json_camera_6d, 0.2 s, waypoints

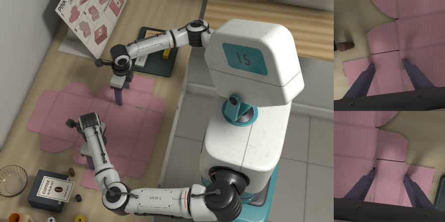R -182 -69 1883, -4 53 85, 28 -81 52, 76. L -263 175 1728, -3 53 85, 27 -81 51, 76. Base. Camera 2399, 2 -53 -85
{"right": {"position": [-0.182, -0.069, 1.883], "rotation": [-0.959, -0.257, 0.118, 0.280, -0.810, 0.515], "gripper": 0.076}, "left": {"position": [-0.263, 0.175, 1.728], "rotation": [-0.962, -0.243, 0.121, 0.271, -0.814, 0.514], "gripper": 0.076}, "base": [0.000, 0.000, 0.000]}

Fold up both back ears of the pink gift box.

{"right": {"position": [-0.158, -0.069, 1.889], "rotation": [-0.949, -0.278, 0.146, 0.313, -0.802, 0.509], "gripper": 0.077}, "left": {"position": [-0.251, 0.173, 1.734], "rotation": [-0.950, -0.275, 0.150, 0.312, -0.800, 0.512], "gripper": 0.076}, "base": [0.000, 0.000, 0.000]}
